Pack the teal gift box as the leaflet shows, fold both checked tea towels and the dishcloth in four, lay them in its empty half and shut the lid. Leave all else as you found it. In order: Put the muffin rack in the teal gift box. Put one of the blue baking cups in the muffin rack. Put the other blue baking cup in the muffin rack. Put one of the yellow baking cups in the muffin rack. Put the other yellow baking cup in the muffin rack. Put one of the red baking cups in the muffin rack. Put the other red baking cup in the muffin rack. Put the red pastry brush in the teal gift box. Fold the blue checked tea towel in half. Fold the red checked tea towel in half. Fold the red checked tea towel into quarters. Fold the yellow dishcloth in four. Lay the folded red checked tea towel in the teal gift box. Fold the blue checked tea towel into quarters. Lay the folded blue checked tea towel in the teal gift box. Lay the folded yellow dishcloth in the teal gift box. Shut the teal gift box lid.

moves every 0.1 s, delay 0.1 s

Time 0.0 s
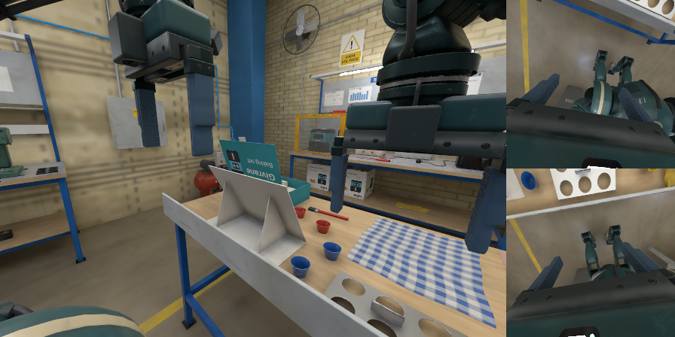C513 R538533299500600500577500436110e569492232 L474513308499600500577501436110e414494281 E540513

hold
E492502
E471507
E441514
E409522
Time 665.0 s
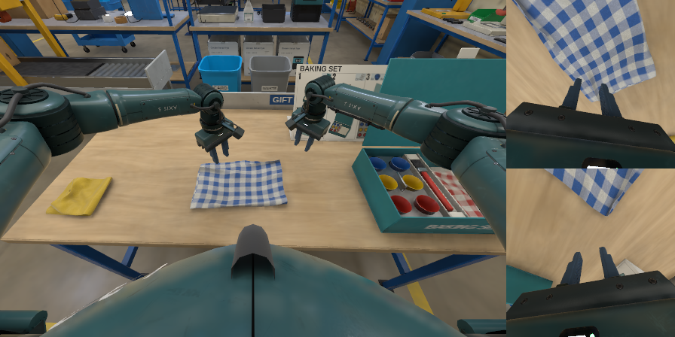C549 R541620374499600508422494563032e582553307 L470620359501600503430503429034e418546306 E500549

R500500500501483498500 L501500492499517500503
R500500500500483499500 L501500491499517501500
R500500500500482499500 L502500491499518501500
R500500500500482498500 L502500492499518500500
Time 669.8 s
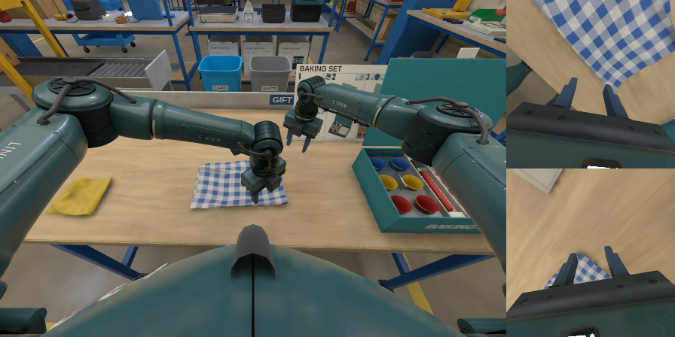C549 R536622375500600503585502448050e574553309 L505622324500600507579496562049e433544310 E500549

R493504499500484500500 L516504502500516502500
R491506498499484501500 L518505503500516502500
R490507497499484501500 L519507504500516502500
R489508496500484501500 L520508506500516502500
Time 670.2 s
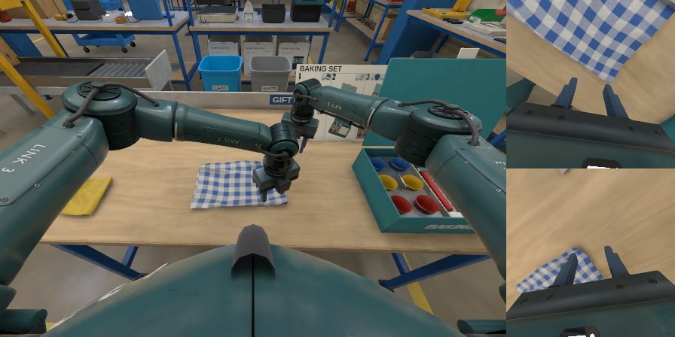C549 R533624374498600502596503470050e572554310 L513624325498600506592499540049e442546310 E500549

R488508496500484501500 L521508507500516502500
R487509495499484501500 L522509507500516502500
R487509495499484501500 L521509507500516502500
R489508496500488500500 L517507507500512501500
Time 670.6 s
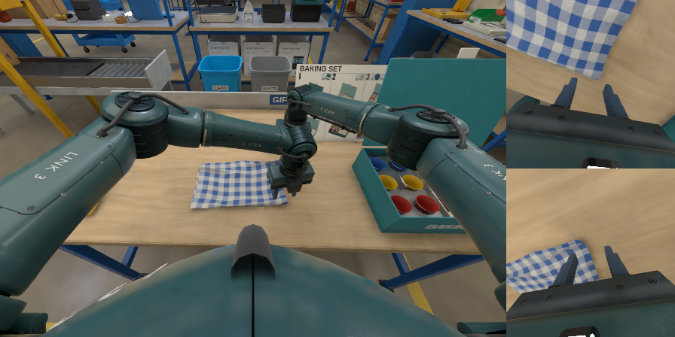C549 R527628372496600500600504498050e568557310 L523628329496600507599503514049e456550309 E500549

R493505497500492500500 L512505505500508501500
R496502499 L506503502500504500500
R499500500500499500500
hold
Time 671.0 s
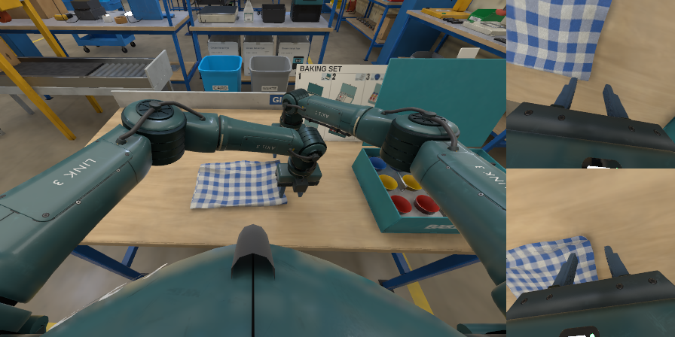C549 R525629371496600500600504505050e567557310 L526629330495600506600504506049e459552308 E500549

R500500500
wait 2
R498503500 L498503501
R496507500500500500497 L496507502
R495511500 L494511502
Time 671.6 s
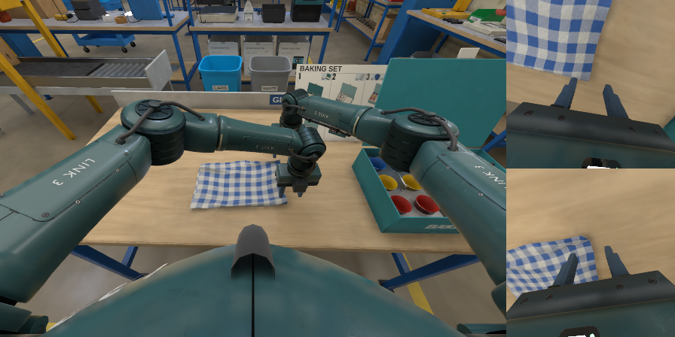C549 R524630371496600500600504505050e566558310 L526630331496600507600504506049e459552308 E500549

R496514501 L493513502
R497515500500499501500 L496514501500501501500
R499514500 L499514501
R500514500500500500500 L500513500500500500500
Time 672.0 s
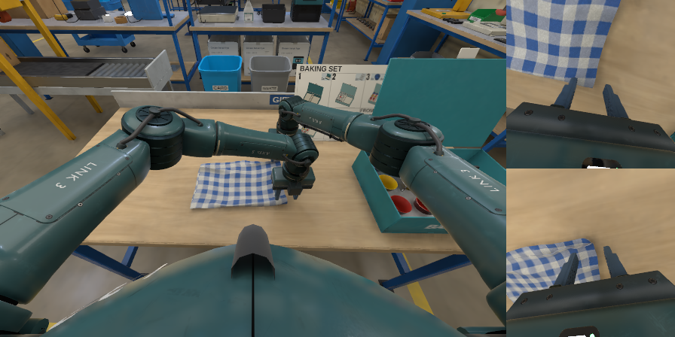C549 R523636371495600500600505506047e563561309 L524636331495600506600505505049e459556307 E500549

R500514500 L499512500
R500510500 L500509500
R500507500 L501507500
R500504500
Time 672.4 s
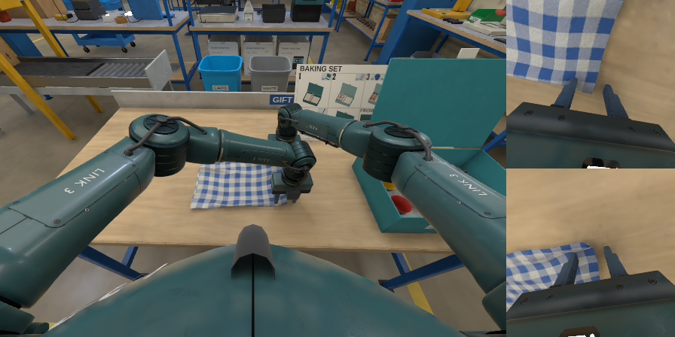C549 R523641371496600500600504506047e560564309 L523641331495600506600505506049e460558307 E500549

hold
hold
hold
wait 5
R500502500 L500502500
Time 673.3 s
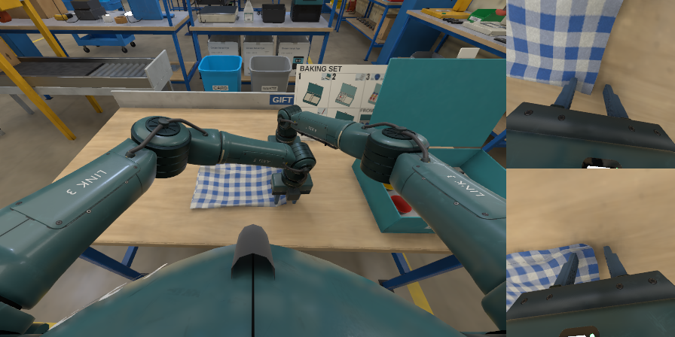C549 R523642371496600500600504506047e560564309 L523641331495600506600505506049e460558307 E500549

R500503500 L500503500
R500504500 L500503500
R500504500 L500503500
R500504500 L500504500
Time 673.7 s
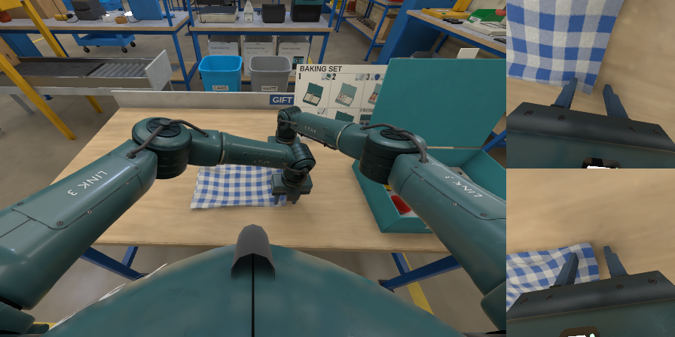C549 R523643372496600500600504506047e559565309 L524642332495600507600504506049e460559307 E500549

hold
hold
R499504500500500501496 L499504500500500501495
R498504500 L498504500
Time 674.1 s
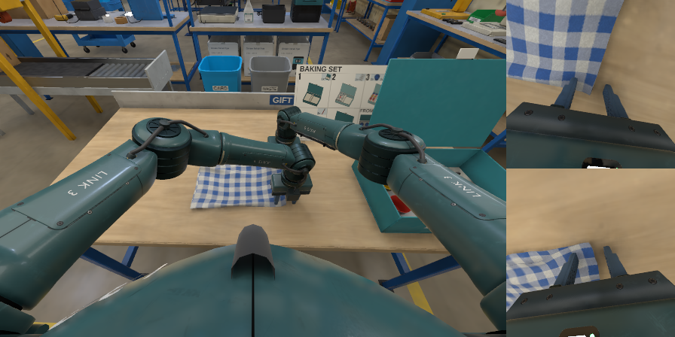C549 R523643372496600500600504506044e559565309 L524642332496600507600504506044e460559307 E500549

R496504500500500501494 L496504500500500501495
R495504500500500501500
R494503499500500502495 L495504500500500501495
R494503499 L494504500500500502500
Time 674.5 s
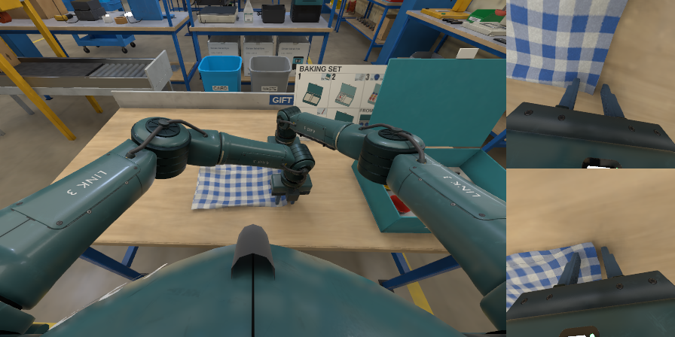C549 R522643372495600500600505506035e559565309 L523642331495600507600504506035e459559307 E500549

R495503500499500502496 L495503500500500502495
L495503500
R495504499500500501493 L494504500499500501495
R494503499 L494504500
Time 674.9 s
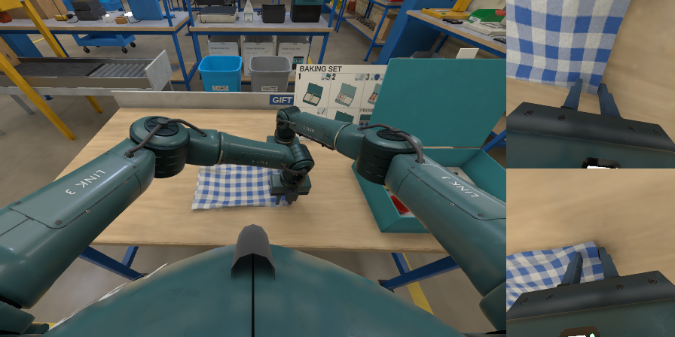C549 R521643372494600499600506506027e558565309 L522642331494600507600505506027e459558307 E500549

R495503499500500501496 L495504501500500502495
R496503500 L494503501
R497504500500500501495 L495504500500500501495
R496504499 L495504500
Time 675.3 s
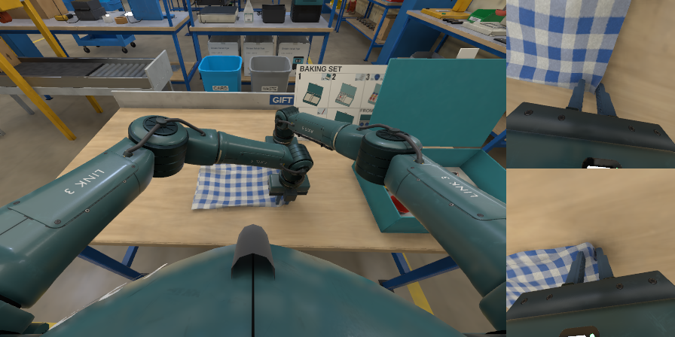C549 R519643372493600500600507506016e557565309 L521642331493600507600506505017e458558307 E500549

R497504499499500500496 L495503500500499501495
R497503500 L495503500
R497504500500500500495 L496504501500500500497
R497504499 L496504500
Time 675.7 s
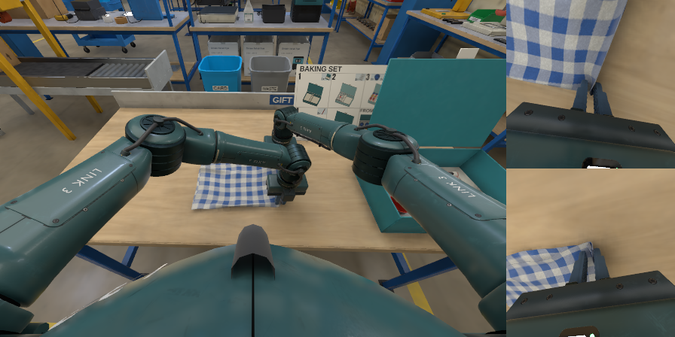C549 R518642372493600500600507506010e556565309 L519642331493599507600507506010e457558307 E500549

R497504499500500500497 L497504500499500500497
L496504500
R498504500
hold
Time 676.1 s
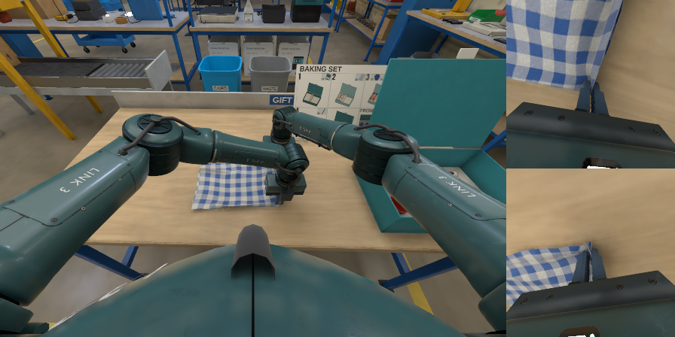C548 R518642372493600500600507506007e556565309 L519642331493600507600506506004e456558308 E500549

L498504500500500501500
hold
R500504499
hold
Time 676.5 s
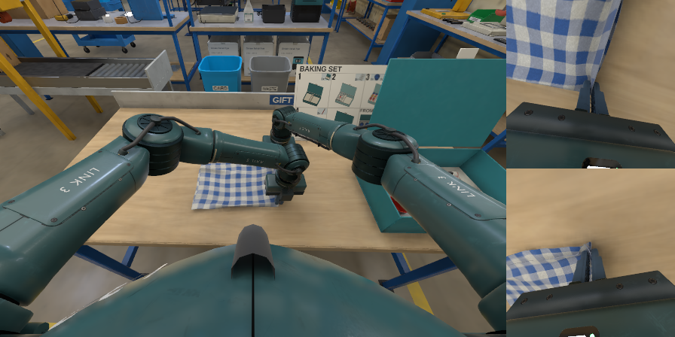C549 R517642372493600500600507506006e556565309 L518642331493599507600507506004e456558308 E500549

hold
R500504500499500500490
hold
hold
hold
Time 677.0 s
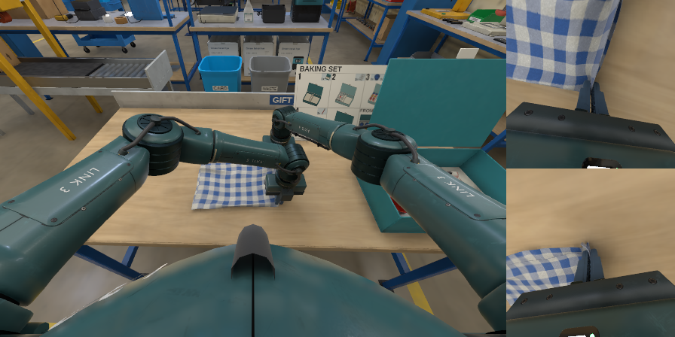C549 R517642372493600500600507506002e555565309 L518642332493599507600507506004e456558308 E500549

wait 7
L499505499
hold
hold
hold
L498504500
hold
hold
L499504499
hold
hold
hold
L499505499
hold
hold
L499504499
hold
hold
hold
hold
hold
L499505499
hold
L499504499
hold
hold
hold
hold
L499505499
hold
L499504499
hold
hold
hold
hold
L499505499
hold
hold
hold
R500501499 L498502499
R500498499 L498500499499500499500
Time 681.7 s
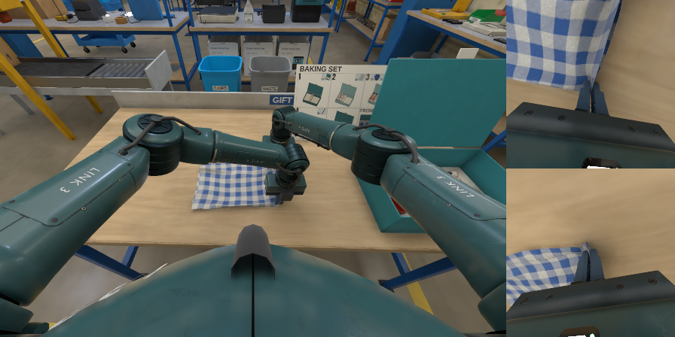C549 R517642371493600500600507506002e556565309 L518642331493599507600507506004e456558308 E500549

R499493500500500499500 L498495499
R497487500 L497489499500499499500
R496484500500500498500 L496485499500499498500
R495483500500500498500 L495482500500500498500
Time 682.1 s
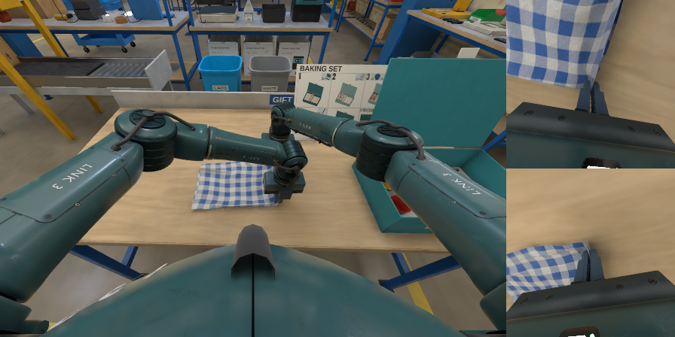C549 R517638371494600500600506506002e557563309 L517638331494600507600505506004e454556308 E500549

R492479500500500498500 L494479500500500498500
R492478499500500498500 L493478499500500498500
R492481499500500498500 L493481499
R495487500 L495486500
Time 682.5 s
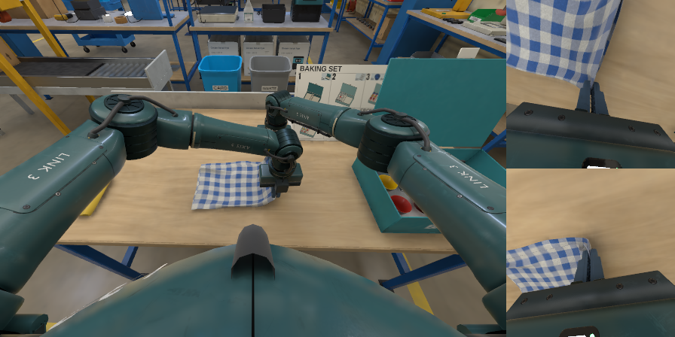C549 R513629371497600500600503506002e557558310 L514629331497600507600502506004e448550310 E500549

R497493500 L497493500
R499498500
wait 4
R500501500 L500501500
hold
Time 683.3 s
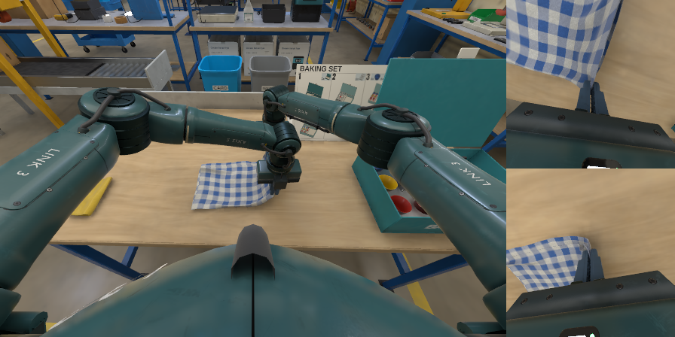C549 R512627371498600500600502506002e556556311 L513627331497600507600502506004e445548310 E500549

hold
hold
R496494500 L496494499500500499500
R491487500 L492487499
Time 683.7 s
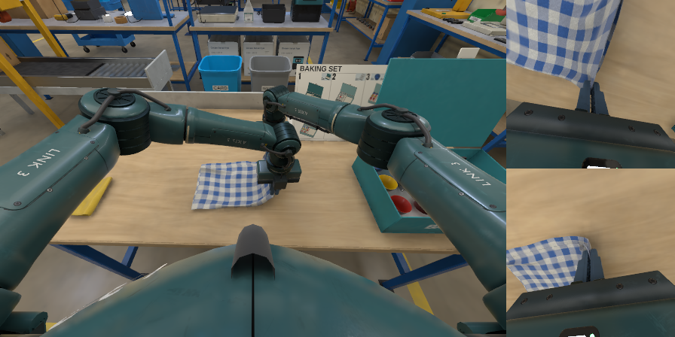C549 R512627370498600500600502506002e556556311 L513627331497600507600502506004e445548310 E500549

R487480499500500499500 L487480499
R485475498 L485475499500500499500
R484472498 L485472498
R485470498500500499500 L486471498
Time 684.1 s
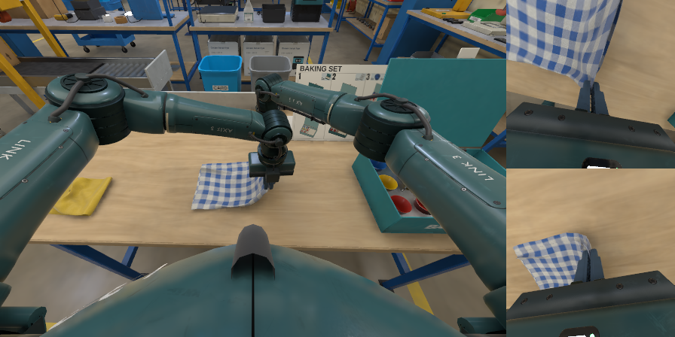C549 R505616370499600500600501506002e552551311 L507616330499600507600500506004e436541310 E500549

R487470498 L488470498499501499500
R489469498 L489469497
R490468496501500500500 L490467496500500500500
R491466494 L491465495
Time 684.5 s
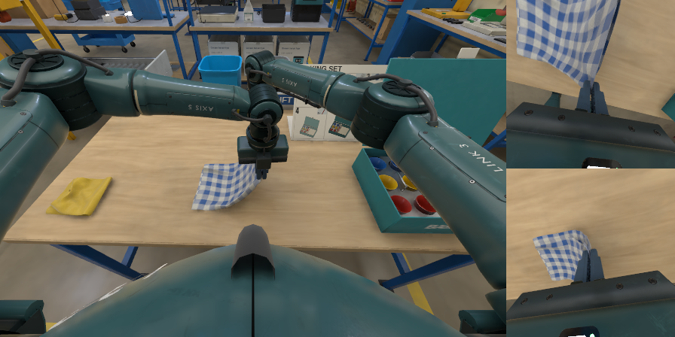C549 R501604369500600500600500506002e550545312 L502604329500600507600499506004e431536309 E500549

R493464493 L492464493501500500500
R493463492 L492463492
R494463491501500499500 L493463491
R495464491 L496464491
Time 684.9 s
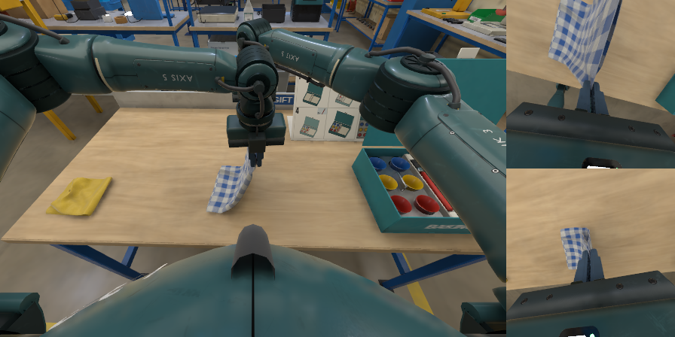C549 R497588366500600501600500506002e550537312 L499588326500600508600499506004e425527307 E500549

R498466491 L498467491501500500500e498479494
R501469491 L501469491
R505471491501500501500 L505471492
R509472492 L509472492501500501500
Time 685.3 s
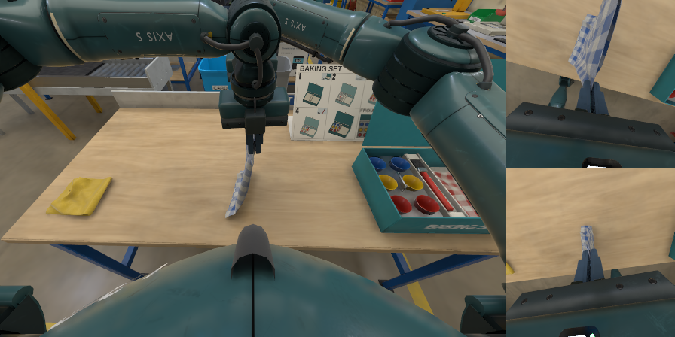C549 R497572361500600503600500506002e553528311 L499572322500600509600499506004e425517304 E500549

R512473492501500500500 L512473492
R514474492 L514474492
R515476492501500500500 L514476492501500500500
R515478492501500500500 L515477492
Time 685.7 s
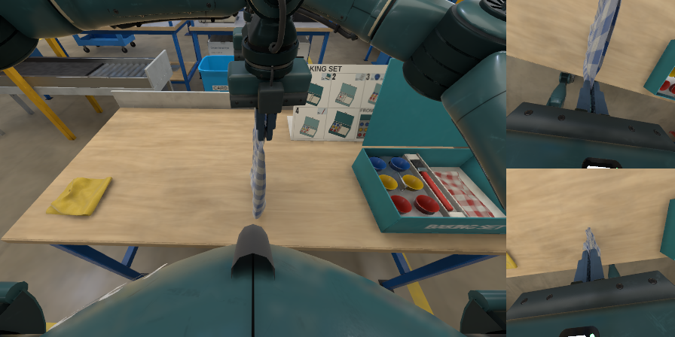C549 R503560358500600504600500506002e560522310 L505560318499599511600500506004e430511303 E500549

R514478492501500500500 L514478492501500500500
R513479492 L513479492
R513481493501500500500e513486494 L512481493501501500500
R513482493e512483493 L512482493
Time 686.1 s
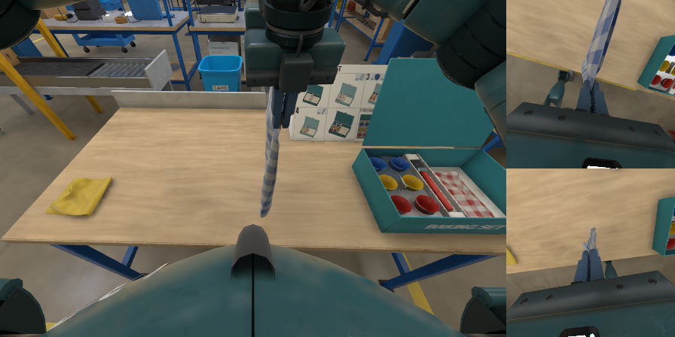C549 R508552355499600505600500506002e565519308 L510552315499599512600500506004e435507302 E500549

R513482493500501500500e512485492 L513482493
R512484493500501500500e511486492 L513483493
R513485493e512485491 L513485493501501500500
R513486494501501500500 L513487494
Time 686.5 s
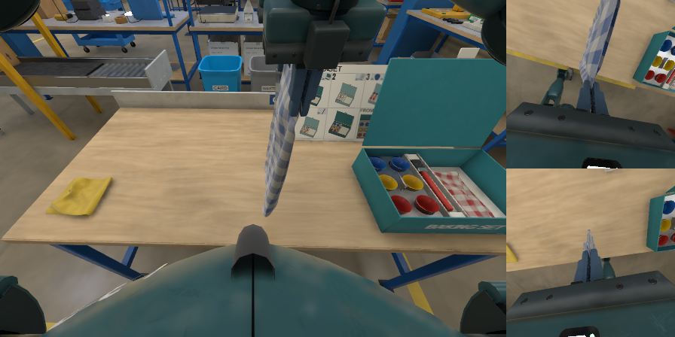C549 R515544352499600506600500505002e572511304 L516544312499599513600500505004e442502300 E500549

R510489495 L510489495
R507493497 L507493497
R503497499 L503497499
hold
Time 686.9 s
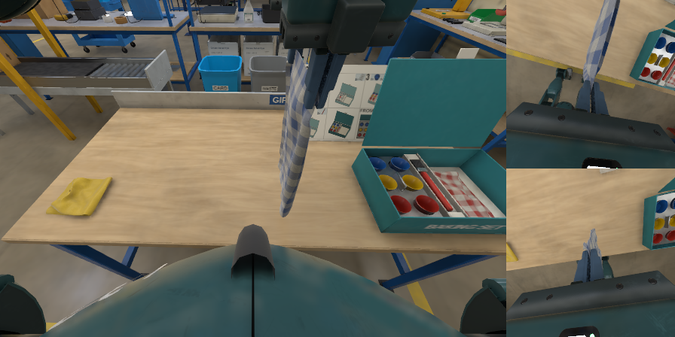C549 R518541350499600507600501504002e575509302 L519541311499599513600500504004e446501298 E500549

hold
hold
hold
hold
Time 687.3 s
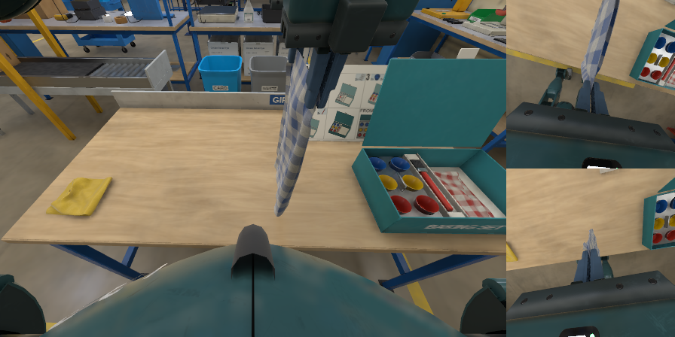C549 R518541350499600507600501504002e575509302 L519541311499599513600500504004e446501298 E500549

hold
hold
hold
hold
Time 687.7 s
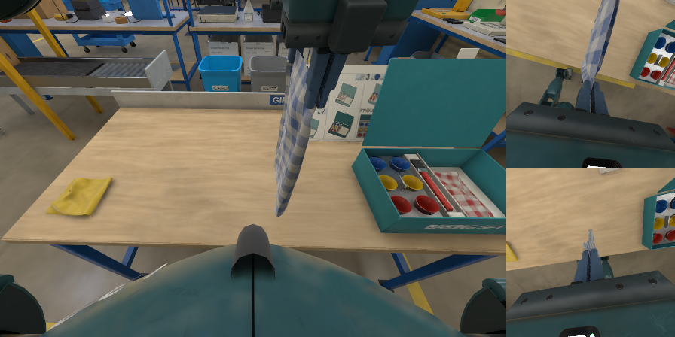C549 R518541350499600507600501504002e575509302 L519541311499599513600500504004e446501298 E500549

hold
hold
hold
hold
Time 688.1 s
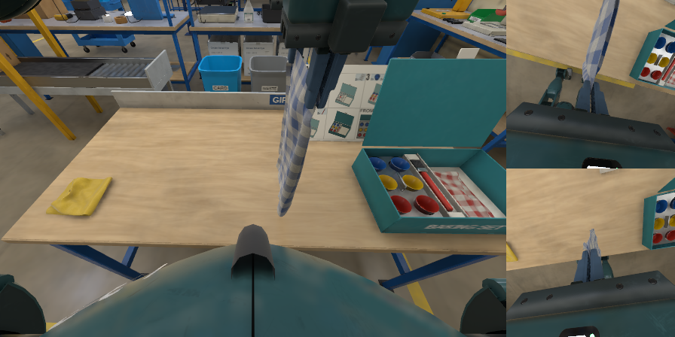C549 R518541350499600507600501504002e575509302 L519541311499599513600500504004e446501298 E500549

hold
hold
hold
hold
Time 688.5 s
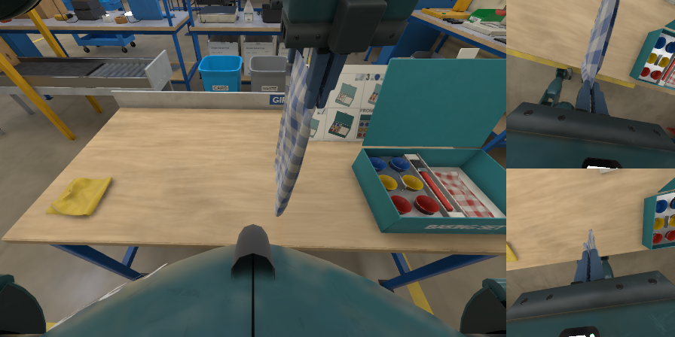C549 R518541350499600507600501504002e575509302 L519541311499599513600500504004e446501298 E500549

hold
hold
hold
hold
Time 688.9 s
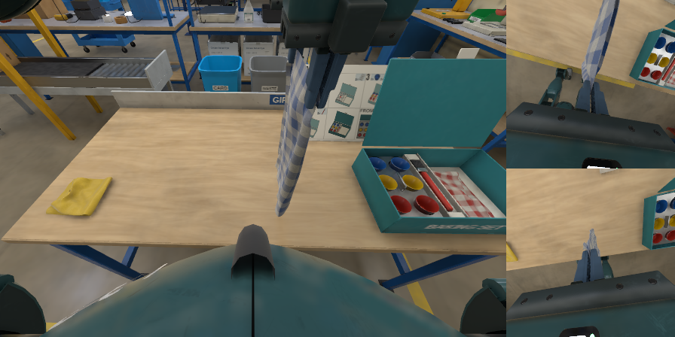C549 R518541350499600507600501504002e575509302 L519541311499599513600500504004e446501298 E500549

hold
hold
hold
hold
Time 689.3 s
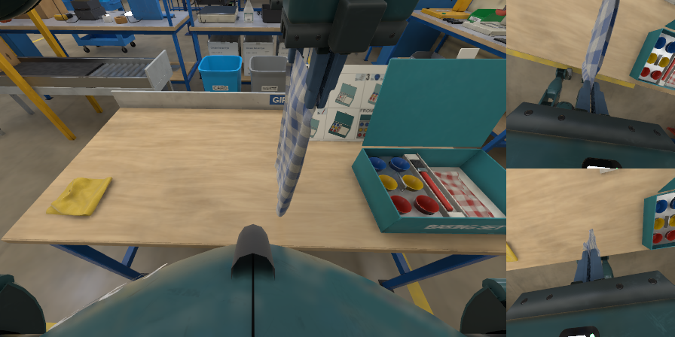C549 R518541350499600507600501504002e575509302 L519541311499599513600500504004e446501298 E500549

hold
hold
hold
hold
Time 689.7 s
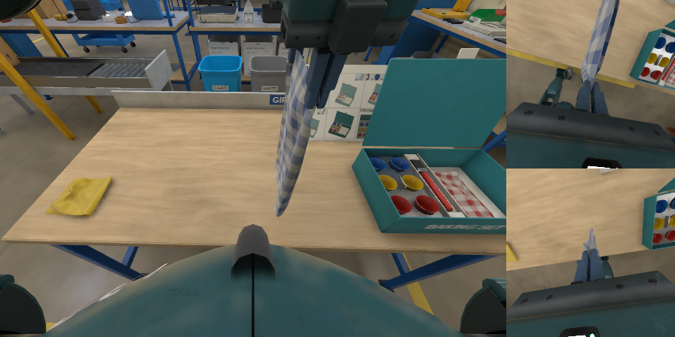C549 R518541350499600507600501504002e575509302 L519541311499599513600500504004e446501298 E500549

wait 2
B500499500
B500497500
B500495500
B501493500
B501490500
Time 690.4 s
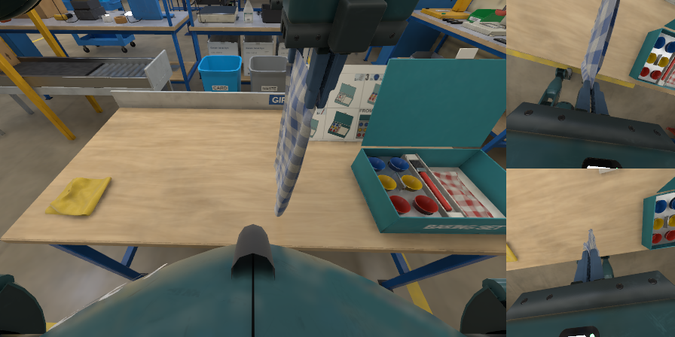C549 R518541350499600507600500504002e575509302 L519541311500599513600500504004e446501298 E500549

B501488499
B500486499
B501485500
B501483500
